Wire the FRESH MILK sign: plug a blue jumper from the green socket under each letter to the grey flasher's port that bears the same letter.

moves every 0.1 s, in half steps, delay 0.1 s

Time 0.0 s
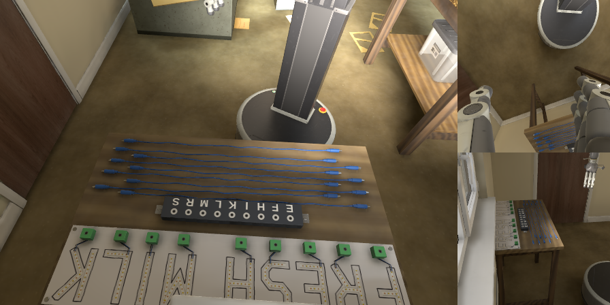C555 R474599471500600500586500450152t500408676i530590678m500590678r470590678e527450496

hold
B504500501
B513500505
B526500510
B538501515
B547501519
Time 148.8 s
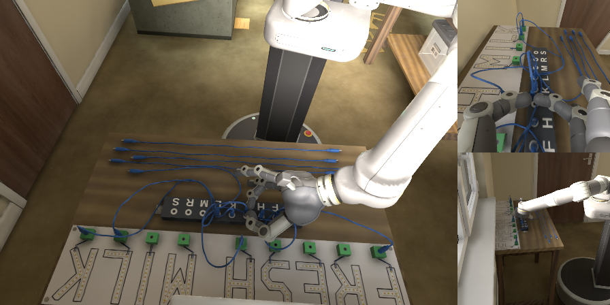C555 R514644311420560504506502600003t500484659i530590678m500510661r470589678e624556376

R500514497i500503499r500503499e506528499
R500512497
R500508500
R499504502e506520502
Re506520502
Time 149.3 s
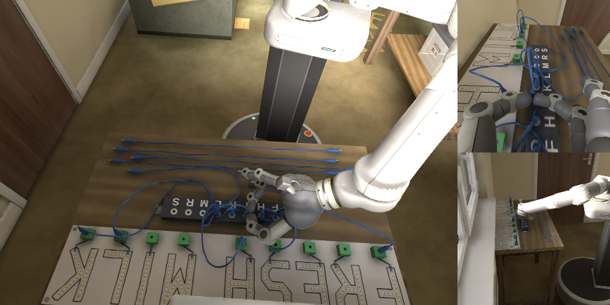C555 R515646310420560504506502600003t500484659i530594677m500510661r470594677e625560376

hold
hold
hold
hold
R502502504
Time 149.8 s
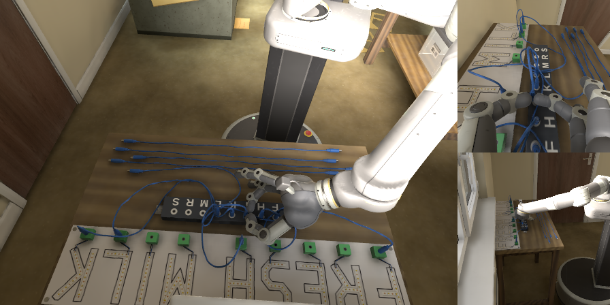C555 R514647310420560504506502600003t500484659i530594677m500510661r470594677e626562377

R504502508e510514507
R506500509
R506498509
R504498508e512512511
R504500508e514518512
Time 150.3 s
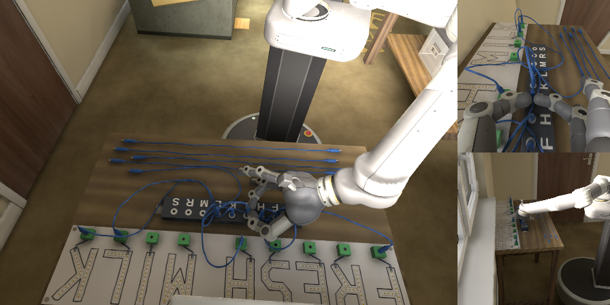C555 R516647312420560504506502600003t500484659i530594677m500510661r470594677e629565379

R504500508e512514511
R503498507e512512511
R501500506e507518505
Rt500513492m500480487
R498502496
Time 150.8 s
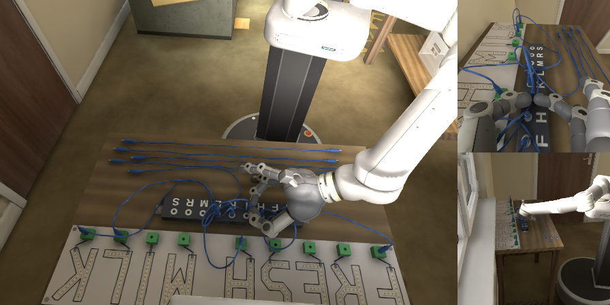C555 R516647314420560504506502600003t500484659i530594677m500510661r470594677e631569381

R494500491
R495498489e501526498
R496500492
hold
R498498499499500502500
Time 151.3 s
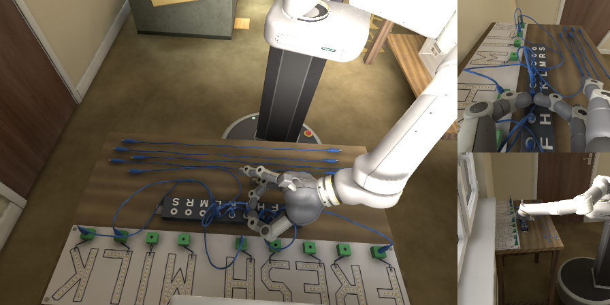C555 R516647312420560504506502600003t500484659i530594677m500510661r470594677e630572381

hold
hold
hold
R499500502502500497500
R499500502503500492500
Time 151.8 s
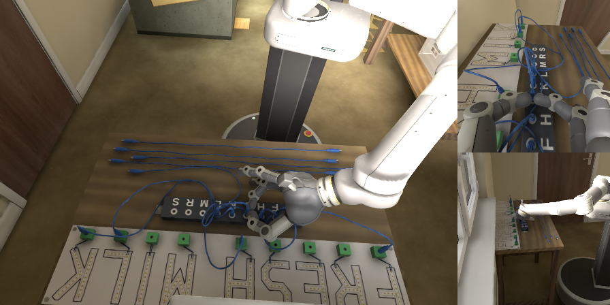C555 R515647312420560504506502600003t500484659i530594677m500510661r470594677e631573381

R500500500
hold
R500502500
R500504500
R500506500
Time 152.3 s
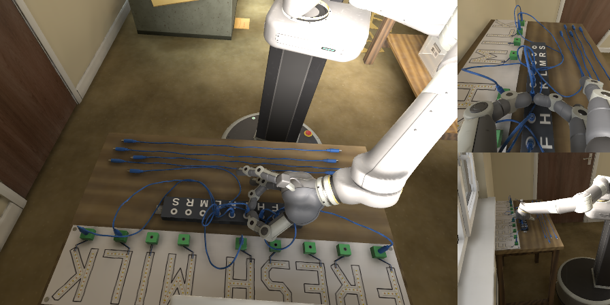C555 R515647312422562504506501600003t500484659i530594677m500510661r470594677e630570380

R500506500
Rt500515490i500501499m500477484
R499506502t500518489m500473481
Rt500520487m500470478
R500506500t500522485m500468474
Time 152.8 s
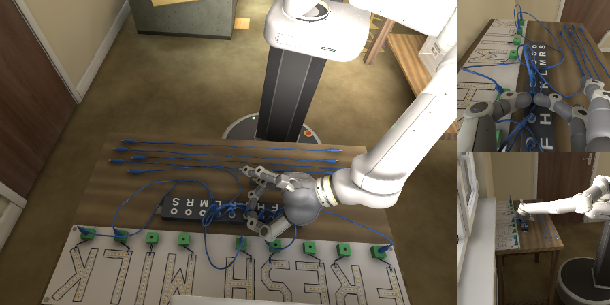C555 R515648312422562504506501600003t500484659i530595676m500510661r470594677e630571380

Rt500524483m500465471
R499508502t500525482m500463469
hold
R499508502
hold
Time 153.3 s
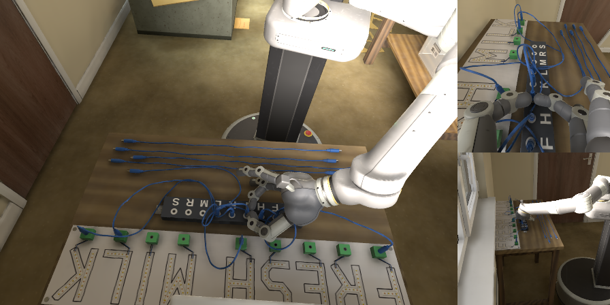C555 R515648312422562504506501600002t500484659i530595676m500510661r470594677e630571380

hold
R500510500
hold
R499510502
hold
R499512502
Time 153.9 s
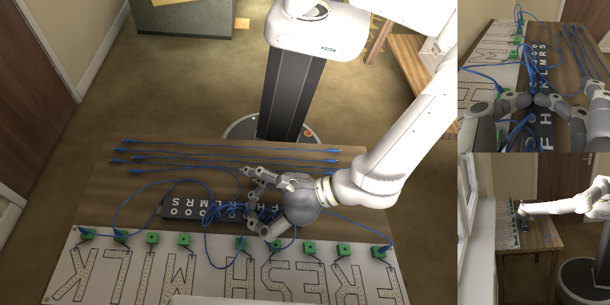C555 R515648312422562504506501600002t500484659i530595676m500510661r470594677e630571380

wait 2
R499506502t500519487m500470478
R499502502t500507496m500488494
R497500500t500499500m500501500
R497498500t500498500m500502500
R497494500t500496500m500504500
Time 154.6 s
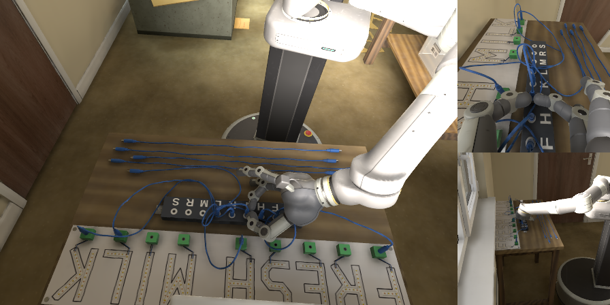C555 R515648312422562504506501600003t500484659i530595676m500510661r470594677e629571380

R496490499t500495500m500505500
R490494498t500496499i500514493m500507499r500515492
R485498497t500499499i500517491m500505499r500520489
R491500499i500517490r500520488
R497500500i500516489r500516489
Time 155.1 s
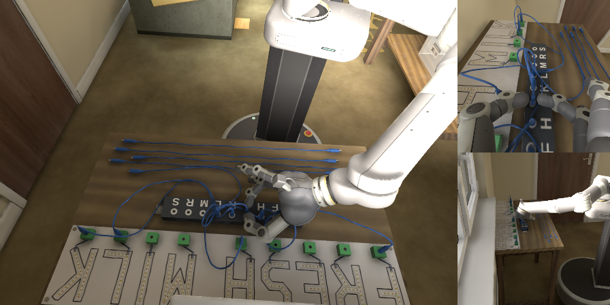C555 R513647311422562505506501600014t500480658i530608670m500517661r470609669e628570378

Ri500514490r500512491
Ri500510492r500509493
Rt500505500i500505495m500495500r500505495
R500498500r500502498
R497496500t500505500m500494500
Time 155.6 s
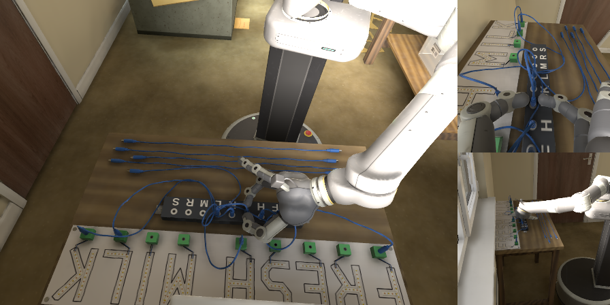C555 R513647312422562504506501600011t500482658i530620661m500516661r470623659e628570378

R497498500t500504500m500494500
R499502502t500501500m500494500
R500504500t500507495i500504497m500487492r500501499
R500504500t500515489i500501500m500475481r500498502
R500508500t500524483i500496503m500465470r500494505
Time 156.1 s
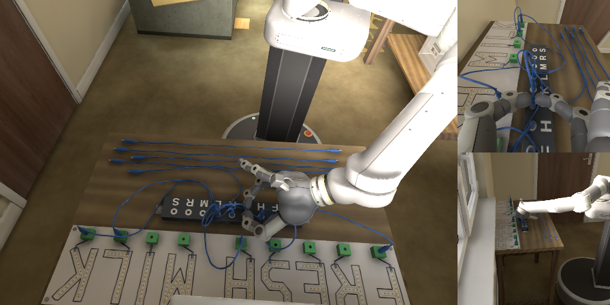C555 R513647312422562504506501600002t500485658i530620661m500510660r470621660e628570378

R500510500i500491507m500466472r500492506
R503512500t500522485i500491507r500491506
R503514500i500495504r500493505
R503518500r500492505
R503520500i500498501m500466473r500492505
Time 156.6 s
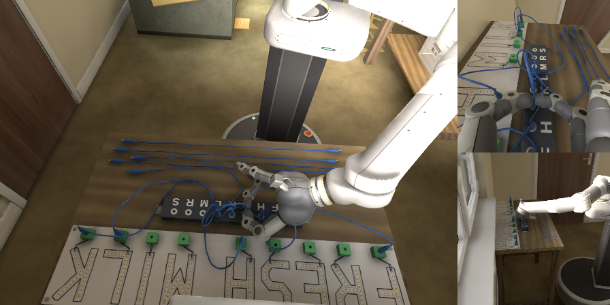C555 R512647312422562504506501600000t500487657i530610669m500510659r470611668e628571378

R503516500
R503518500i500498501r500494503
Ri500496502r500495502
hold
Ri500495503r500495502
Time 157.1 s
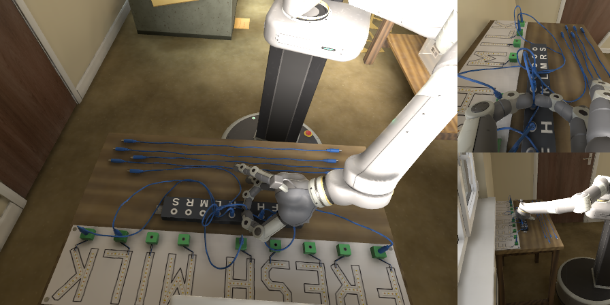C555 R512648312422562504506501600000t500487656i530605672m500511659r470600674e628571378

Ri500495502r500495502
Rt500521486i500496502m500466474r500496502
R503512500t500514491i500504498m500475483r500505497
R503506500t500500498i500516490m500494495r500520489
R503502500t500490501i500516489m500509501
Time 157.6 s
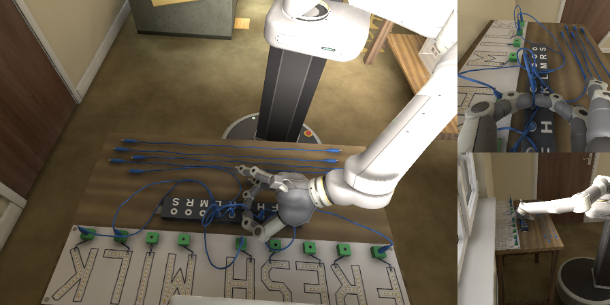C555 R512648312422562504506501600000t500487657i530603673m500510659r470598674e628571378

R503500500t500489501i500514490m500512501r500520486
R503498500t500489502i500513490m500513501r500513490
R506494499t500494501m500507501r500510492
R516484499t500498500m500502500
R526474498
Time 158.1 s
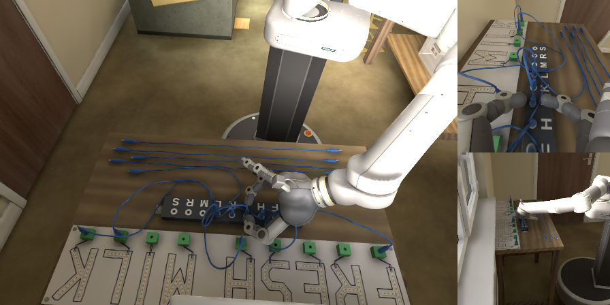C555 R514646311422562504506501600024t500475658i530624658m500523660r470625657e629570379

R530460499t500501500m500499500
R530452499
R527452500
R514454500
R486458510501500498500
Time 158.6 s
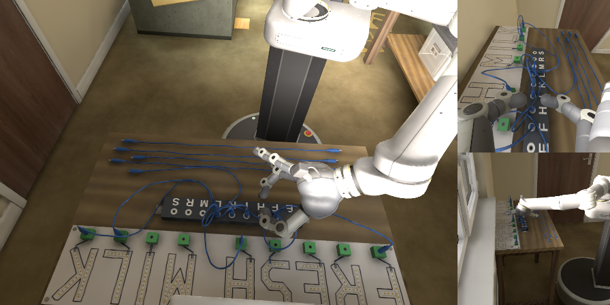C555 R522635311422562504506501600023t500476657i530625657m500522660r470624657e633564383

R455462519502500497500
R422470531503500495500
R401478540505500493500
R392488546505500493500e442446461
R389494547505500493500e433448460
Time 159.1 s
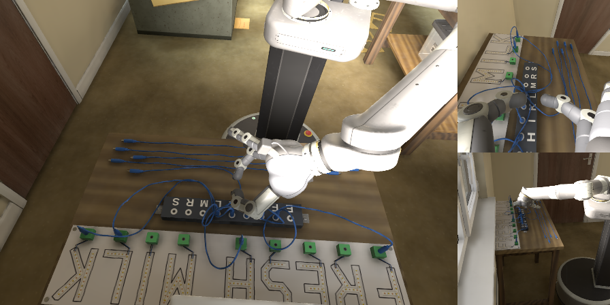C555 R500627320425566506506497600023t500476658i530625657m500522660r470624657e623550377

R389498547505500493500e424452459
R389502547503500495500
R389506547503500495500
R389514547505500493500
R389520547504500491500
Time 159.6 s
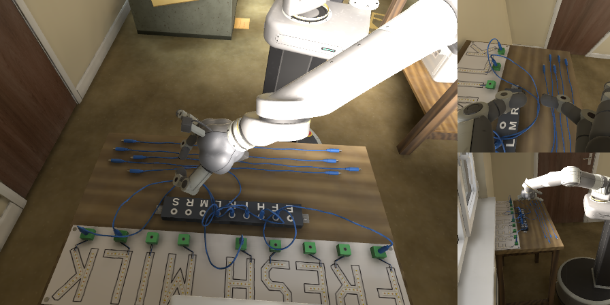C555 R469628334429570510506492600023t500476658i530625657m500522660r470624657e599539366

R392528546504500491500
R397540542504500491500
R406554536507500490500
R428570530506500492500
R455580519503500492500
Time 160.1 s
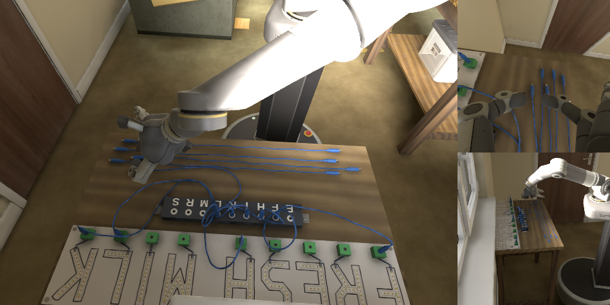C555 R442642345436576514505486599023t500476658i530625657m500522660r470624657e568539358

R480570508
R494554501e477526491
R503528500
R502508501
hold
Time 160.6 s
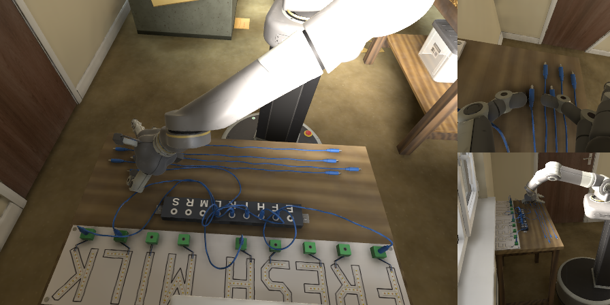C555 R439653346438577515505485599023t500476658i530625657m500522660r470624657e562545356

hold
R500508500t500504500m500496500
R500518500m500495500
R500520500t500504500
R500516500t500504500m500495500
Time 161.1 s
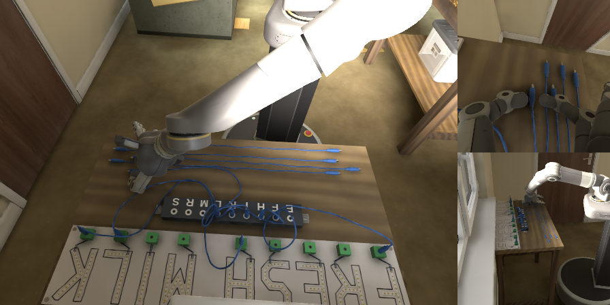C555 R439657346438577515505485599015t500479658i530625657m500518660r470624657e561547355

R502510501m500495500
R500506500t500503500m500495500
R500504500t500504500m500495500
R500504500t500504500m500495500
Rt500504500m500495500
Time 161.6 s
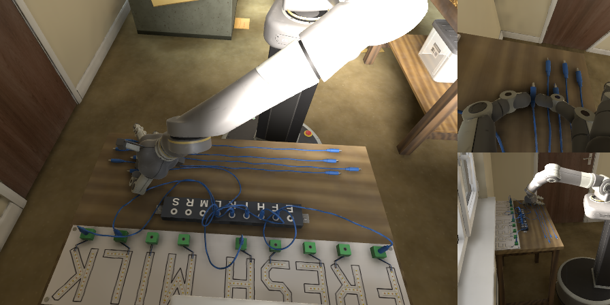C555 R439658346438577514505486599004t500484658i530625657m500511660r470624657e561548355

Rt500501500m500499500
R500500500t500508496i500498502m500486492r500498501
R500496500t500517489i500495505m500473481r500495504
R500488500t500520486i500492507m500468475r500492507
R500478500t500518488i500492507m500472480r500491507
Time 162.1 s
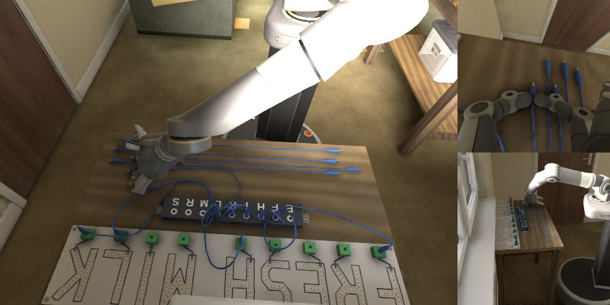C555 R439658346438577514505485599003t500484659i530622660m500510661r470618663e561548355

R500470500t500516490i500492506m500476484r500491506
R500466500t500513492i500491506m500481488r500492505
R500468500i500492506r500494504
R500474500i500492505r500494504
R499484502i500492505r500494503
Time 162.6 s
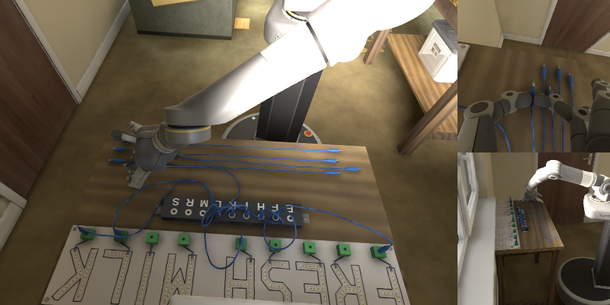C555 R439649346438577514505486599003t500484659i530610669m500510661r470606671e563542357

Ri500498501r500498501
R500500500r500499500
Rr500497501
R500496500
R501470498500496497500
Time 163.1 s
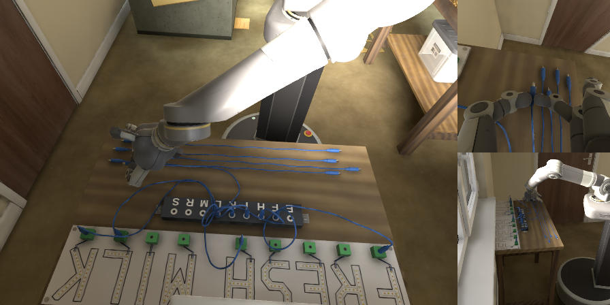C555 R439648346438577514505485599003t500484659i530602674m500510661r470600674e563541357

R503444495500488493500r500496502
R506432492500476486500t500514491m500479486r500496502
R508432486501464478500t500517489m500474482e452386561
R508440481501456474500t500520486m500471478e438390574
R510448475504452473500t500522485m500468475e425404579
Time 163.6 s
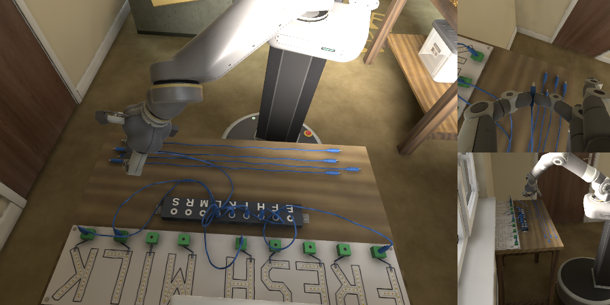C555 R442631342448586500476486596003t500484659i530603674m500510661r470595676e553515371

R511456471506452475500t500524482m500465471e424426574
R512464469508452474500t500525481m500464469e430452561
R512472469511452474500e437474544
R512476469513452475500e443492529
R512482469516450477500
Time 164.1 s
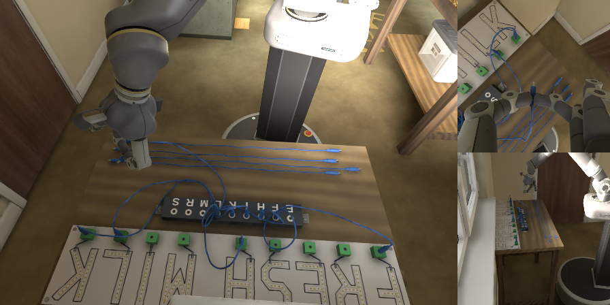C555 R445622335470595490436488576002t500485659i530603674m500510661r470595676e539504384

R512486469518450478500
R511490466518452481500
R511492466522452483500
R513496468524452487500
R510498468522452489500
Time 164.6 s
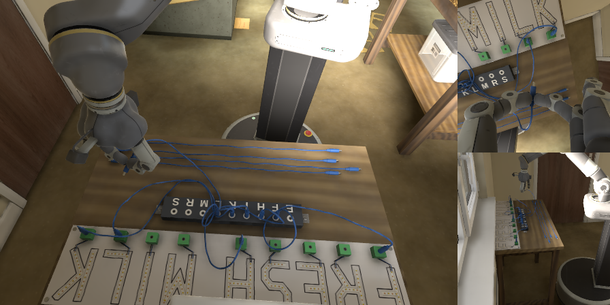C555 R449619326491600499407491536002t500485659i530603674m500510661r470595676e527509383

R512500469524452490500
R512502469526452494500
R513504468527452497500
R515506469526452498500
R514508470526452501500
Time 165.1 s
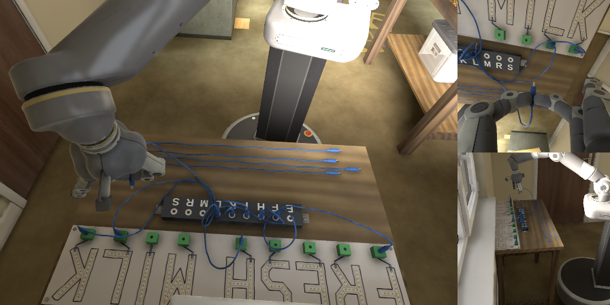C555 R453619317492597522402495483002t500485659i530603674m500510661r470595676e522527373

R514508470525452506500
R514510470524452507500t500522483m500466473r500499500
R512512472525452510500t500524481m500464469
R511514474524452512500
R513516475522450513500
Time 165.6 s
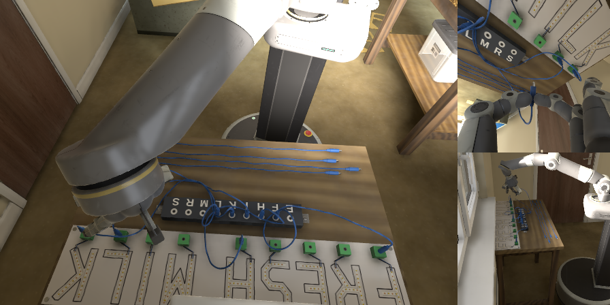C555 R455622309471588536420498439002t500485659i530603674m500510661r470594677e529538364

R513518478520450517500
R513522478519452518500
R512522476515452520500
R509526480514450522500
R510528482511450522500
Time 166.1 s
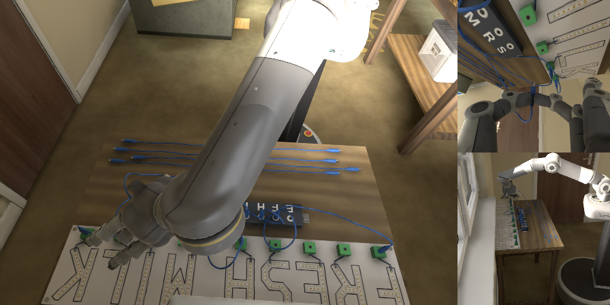C555 R457627303443576531453501412002t500485659i530603674m500510661r470594676e541537361

R510532482509452521500
R508540486507456522500
R505548486503462520500
R502552490502476511500
R502552494
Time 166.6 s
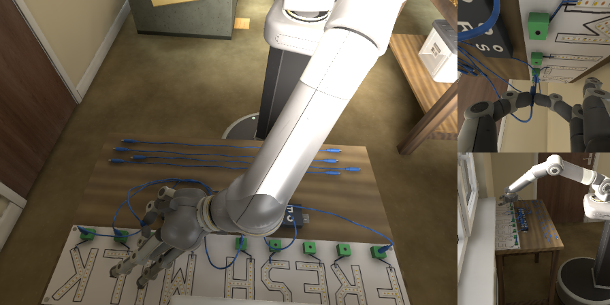C555 R459639298421561507493503400002t500485659i530603674m500510661r470594676e558538358

R500536497t500522483i500504497m500467473r500499501
R500512500t500519486i500502499m500471478r500494502
Rt500516489i500501500m500475483r500492503
Rt500513491i500502499m500480487r500495502
Ri500503498r500501500
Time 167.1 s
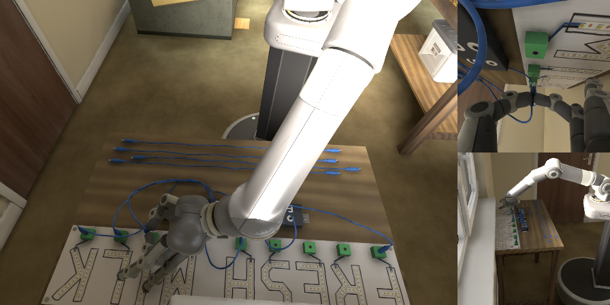C555 R459644297421561507494503400002t500485659i530603674m500510661r470588679e558542357

R499504502i500503498r500504498
R500510503499500502500i500503498r500504498
R502514504
R502514501r500503499
R500510500
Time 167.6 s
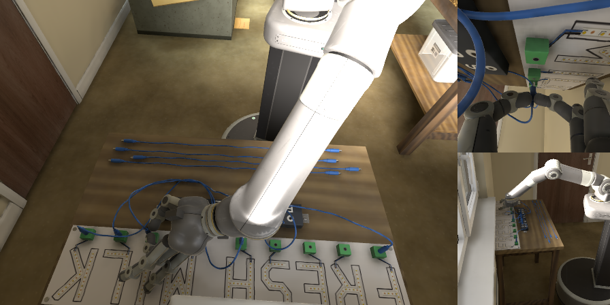C555 R459647298420560507494503400002t500485659i530604673m500510661r470592677e559543356

R500508500
R500506500
R500506500
hold
Rt500515490i500503498m500477484
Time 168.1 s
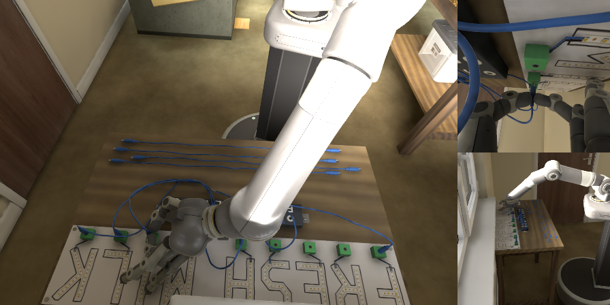C555 R459648298420560507494503400002t500485659i530605673m500510661r470594676e559545356

Rt500517488m500473481r500501500
Rt500519486m500470477
Rt500521484m500468474
R500504500t500524482m500464469
hold
R500506500r500499500
hold
R500508500
